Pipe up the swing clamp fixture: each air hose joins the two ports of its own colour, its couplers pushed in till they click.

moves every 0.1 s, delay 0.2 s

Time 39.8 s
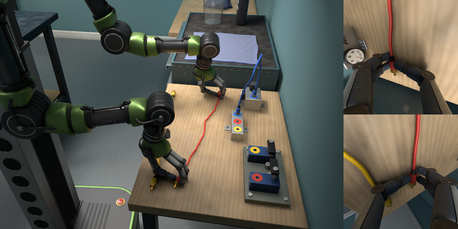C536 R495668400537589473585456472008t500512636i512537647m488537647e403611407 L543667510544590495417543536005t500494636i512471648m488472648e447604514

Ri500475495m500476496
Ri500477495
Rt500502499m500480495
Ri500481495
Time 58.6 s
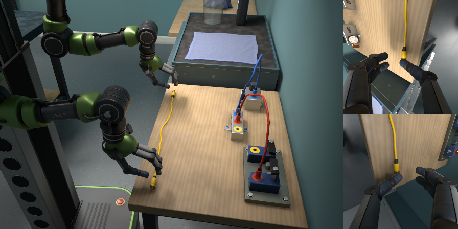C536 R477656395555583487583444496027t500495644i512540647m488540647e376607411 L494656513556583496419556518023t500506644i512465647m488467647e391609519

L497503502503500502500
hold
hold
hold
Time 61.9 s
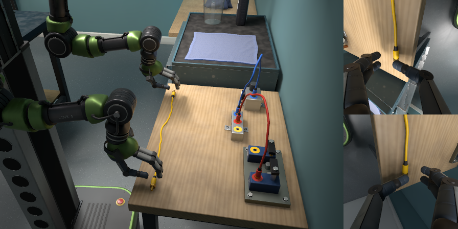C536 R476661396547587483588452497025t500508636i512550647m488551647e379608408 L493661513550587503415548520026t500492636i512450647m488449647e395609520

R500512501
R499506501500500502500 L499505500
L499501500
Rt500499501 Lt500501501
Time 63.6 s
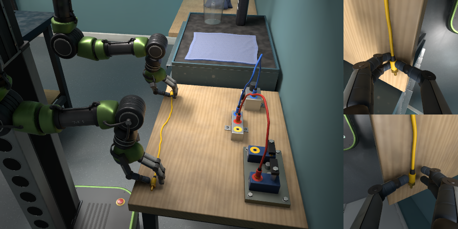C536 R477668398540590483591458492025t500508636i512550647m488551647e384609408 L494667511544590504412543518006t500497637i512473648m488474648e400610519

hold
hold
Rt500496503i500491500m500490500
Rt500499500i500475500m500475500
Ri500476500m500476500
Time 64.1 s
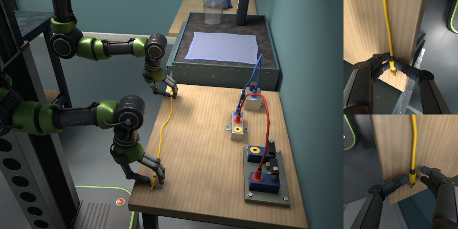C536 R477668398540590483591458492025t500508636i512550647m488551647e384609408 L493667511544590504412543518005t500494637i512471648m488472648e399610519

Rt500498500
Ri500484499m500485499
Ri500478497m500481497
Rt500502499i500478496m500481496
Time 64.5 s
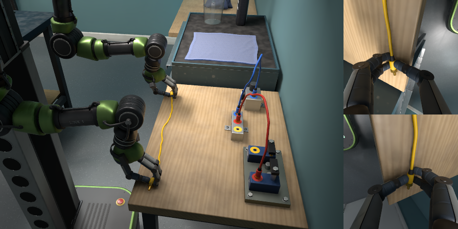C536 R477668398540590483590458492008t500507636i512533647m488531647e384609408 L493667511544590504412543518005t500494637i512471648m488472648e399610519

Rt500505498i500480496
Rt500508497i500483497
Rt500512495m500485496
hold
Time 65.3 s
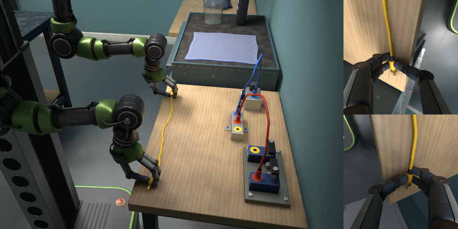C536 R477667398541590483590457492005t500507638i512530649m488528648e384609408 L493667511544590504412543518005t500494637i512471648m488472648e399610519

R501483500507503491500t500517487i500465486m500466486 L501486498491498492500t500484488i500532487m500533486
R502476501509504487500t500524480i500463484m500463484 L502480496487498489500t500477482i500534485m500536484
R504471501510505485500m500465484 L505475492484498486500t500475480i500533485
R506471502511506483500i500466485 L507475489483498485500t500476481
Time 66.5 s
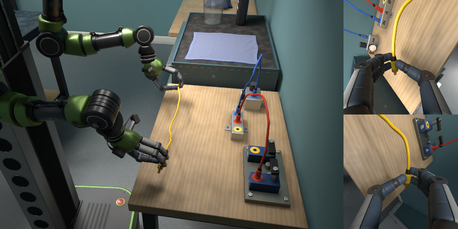C536 R487647399575566499560431460004t500504639i512526647m488526647e373605416 L502651500574560469433573483004t500497639i512476647m488475647e387608517

R530494502516506485500 L517493477478497489500
R531496502516506486500 L517494477478497489500
R531498502517507486500 L518494476478496490500
R531500502517507487500 L517495475478495491500
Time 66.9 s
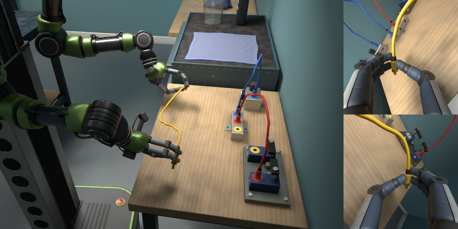C536 R497644400586551504544430444004t500504639i512526647m488526647e376606417 L508648492581542459444574463004t500497639i512476647m488475647e386607516

R532502502517507488500 L518495475478494492500
R532503502517507488500 L519495474478494492500
R533503502518507489500 L520495473478494493500
R533503502518508489500 L520496472478493494500
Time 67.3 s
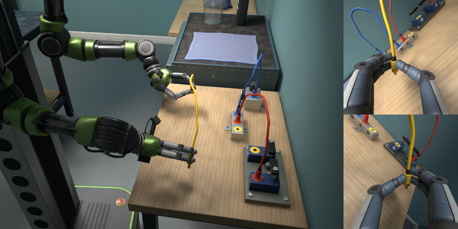C536 R508644400593537505529437428004t500504639i512526647m488526647e381608416 L514646483587522456454567441004t500497639i512476647m488475647e388608517

R534503502518508490500 L521496471478492496500
R535503503518509491500 L522496470478491497500
R537501503518509491500 L524495468478491498500
R540500504519510492500 L526495466479490500500
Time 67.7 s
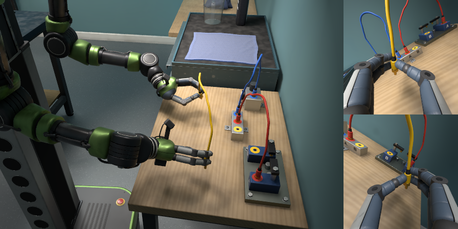C536 R520645401597524503514450414004t500504639i512526647m488526647e387609413 L521645474592506461463552423004t500497639i512476647m488475647e393609519

R543498505519510493500 L529496464479489502500
R546495507519510493500 L531496461480488504500
R546486511518509492500 L535498458481487507500
R545478515516508492500 L538499456484487509500
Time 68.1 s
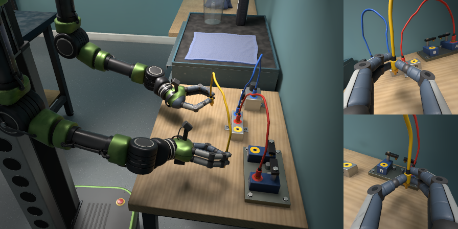C536 R534645402599515495500469405004t500504639i512526647m488526647e396611409 L531643462596498472473530408004t500497639i512476647m488475647e403610520

R541475518512504493500 L539502458488491509500
R536479517508501495500 L536505463493494507500
R529490513504499498500 L531508473498498506500
R523500507501499501500 L524510482500499504500
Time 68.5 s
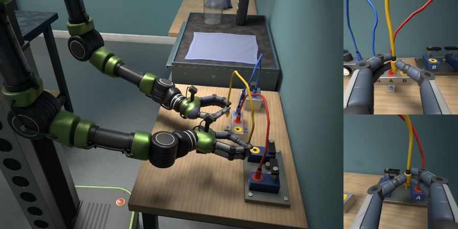C536 R549638406599508489490487401004t500504639i512526647m488526647e408611407 L544643448599503485484512402004t500497639i512476647m488475647e418611514

R514504503 L514508492501500503500
L506504497
hold
R498499501500500500500
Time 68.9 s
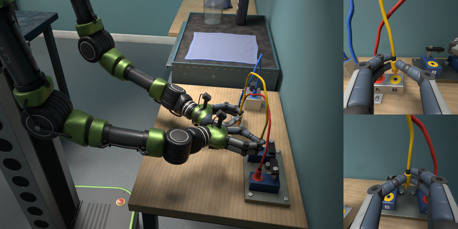C536 R557638408599508490491489401004t500504639i512526647m488526647e416610406 L551647442599508486486511402004t500497639i512476647m488475647e429609508

hold
hold
hold
L499500500
L498501501501500502500
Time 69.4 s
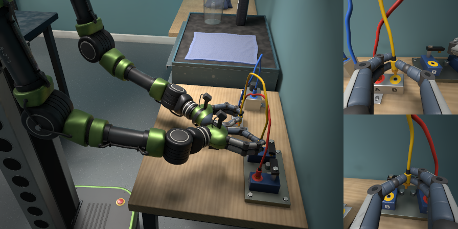C536 R557638408599508490491489401004t500504639i512526647m488526647e417610406 L552647442599508486485511402004t500497639i512476647m488475647e429609507

L498502501
L498504501501500502500
L499505501
L499506501
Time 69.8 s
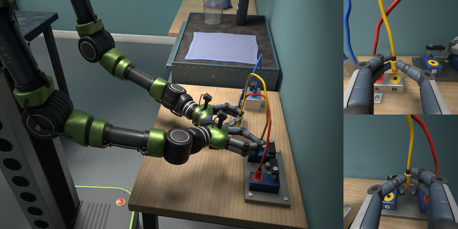C536 R557638408599508490491489401004t500504639i512526647m488526647e417610406 L551647442599510486485511402004t500497639i512476647m488475647e429609508

L500506500
L499507500
L499507500
L498507501
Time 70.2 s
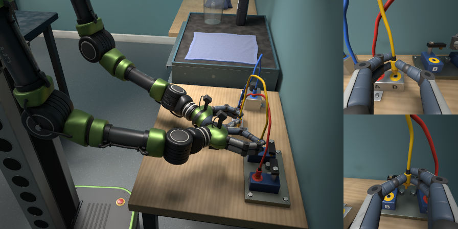C536 R557638408599508490491489401004t500504639i512526647m488526647e417610406 L551649442598511486485512402004t500497639i512476647m488475647e430609507

L499507501
L499507501
L499508501
L499510501
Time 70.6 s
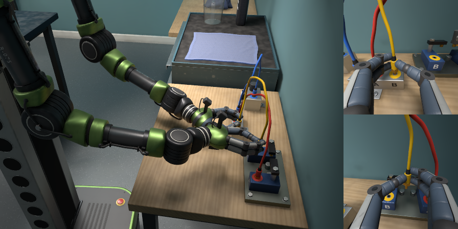C536 R557638408599508490491489401004t500504639i512526647m488526647e417610406 L551651442599510486485512402004t500496638i512476647m488475647e431608507

L499511501
L499511501
L498513501500500501500
L498515502
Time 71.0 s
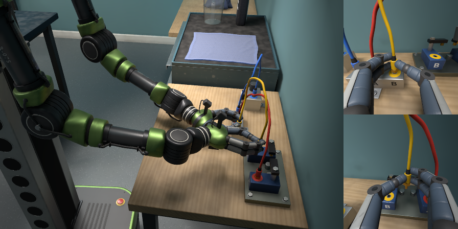C536 R557638408599508490491489401004t500504639i512526647m488526647e417610406 L552653442599510486485512402004t500496638i512475647m488475647e432608506

L498517502
L498518503t500479485m500536484
L498517502
R501500500 L498519502
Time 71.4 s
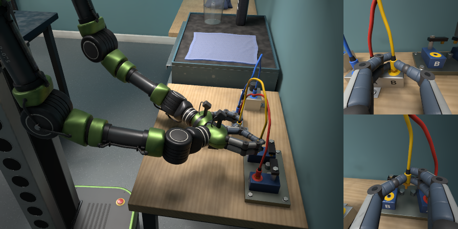C536 R557638408599508490491489401004t500504639i512526647m488526647e417610406 L552654442599509486485513402003t500495637i512475647m488474647e433607505

L498521502
L498523502
L502502499500500500500
R503502499 L502501500500500501500
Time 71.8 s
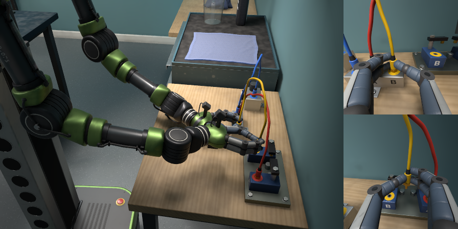C536 R556637409599508490491489401004t500504639i512526647m488526647e417610406 L552654442599507486485513402003t500494636i512474647m488474647e434607504

hold
hold
hold
hold
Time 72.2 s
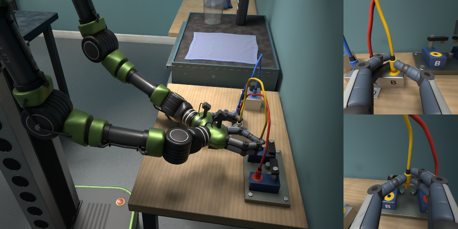C536 R557638408599508490491489401004t500504639i512526647m488526647e417610406 L552654442599507487486514402003t500494636i512474647m488474647e433608505

L500500500
L499498500
hold
hold
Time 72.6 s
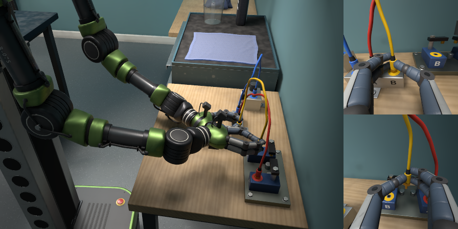C536 R557638408599508490491489401004t500504639i512526647m488526647e417610406 L552654442599507487486513402003t500494636i512474647m488474647e433608505

hold
hold
Lt500518509i500489500m500492500
Lt500535514i500483499m500487500
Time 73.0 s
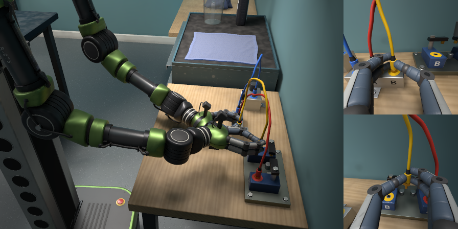C536 R557638408599508490491489401004t500504639i512526647m488526647e417610406 L552654442599508487486513402003t500494637i512474647m488474647e432608505

Lt500541513i500480498m500484499
Lt500522506i500490499m500490499
Lt500492498i500503500m500501499
Lt500480496i500509501m500508500
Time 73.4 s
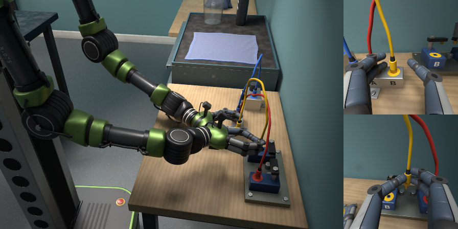C536 R557638408599508490491489401004t500504639i512526647m488526647e417610406 L552654441599508486485513402051t500528650i512458646m488461647e433608505

Lt500482495i500509500m500509500
Lt500490497m500505500
Lt500495498m500501500
L499499500i500501500
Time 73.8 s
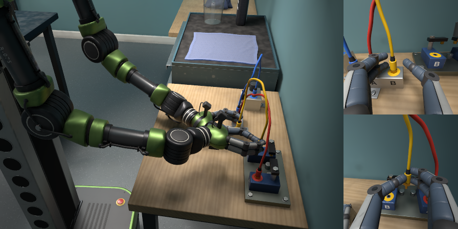C536 R557638408599508490491489401004t500504639i512526647m488526647e417610406 L552654442599508486485513402028t500511646i512466647m488468647e433608505

Lm500499500
Lt500499500
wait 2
R498501506 L491498502
R498502512500499500500 L483496504500501499500
R497505519499498499500 L471494507
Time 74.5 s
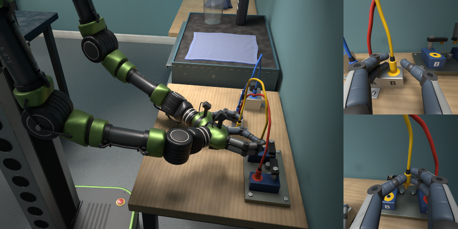C536 R557638408599508490491489401004t500504639i512526647m488526647e417610406 L552654441599508486485513402023t500508645i512467646m488468647e433608505

R498507524499497499500 L464491511500502500500
R499509525498497499500 L463490515500501500500
R501510523499497500500 L467489518500500500500
R504509517499498500500 L475490518
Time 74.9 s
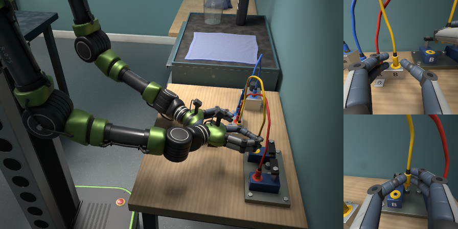C536 R557640414599507492493488401004t500504639i512526647m488526647e417610406 L543652444599508485484513402023t500508645i512467646m488468647e425610510

R505509511500498501500 L483492516500498500500
R504506505 L491495511
hold
hold
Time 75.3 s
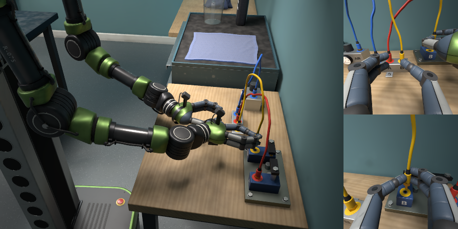C536 R558643420600508495496487401004t500504639i512526647m488526647e420609407 L535649450599508486485513402023t500508645i512467646m488468647e414611516

hold
L498499500
hold
hold
R499498501
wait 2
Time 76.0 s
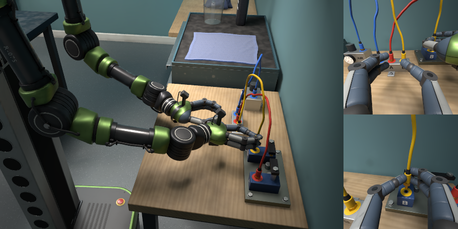C536 R559644420600508495496487401004t500504639i512526647m488526647e421609407 L534649450599508486486513402023t500508645i512467646m488468647e413611517

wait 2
R499500500499500500500
R499501499
R500502499
R500504499
R499505500
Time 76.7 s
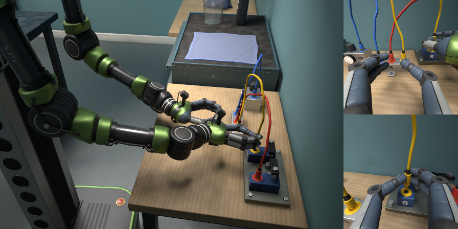C536 R559644420600508495496487401004t500504639i512526647m488526647e420609407 L534649450599508486485513402023t500508645i512467646m488468647e413611517

R499506500
R499506500
R499507500
R499507500
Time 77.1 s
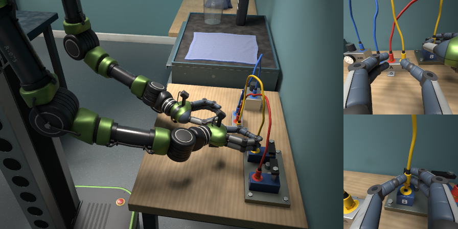C536 R559645420600508495496487401004t500504639i512526647m488526647e421609407 L534649450599508486485513402023t500508645i512467646m488468647e413611517

R499507501
R499506501
R498508500
R498509500
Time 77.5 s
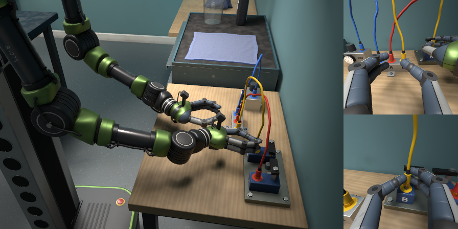C536 R559648420600508495496487401004t500504639i512526647m488526647e422609407 L534649450599508486486513402023t500508645i512467646m488468647e413611517

R498511500
R499512500
R498512500
R498514500
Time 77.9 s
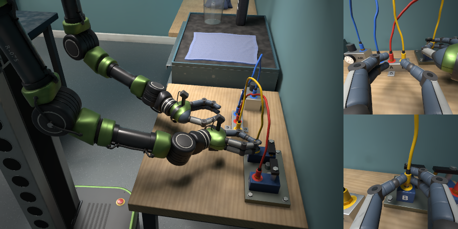C536 R559649420600507495496486401004t500505639i512526647m488526647e424609407 L534649450599508486485513402023t500508645i512467646m488468647e413611517

R497516500501501502500
R498518500
R497520499t500522484
R497521499
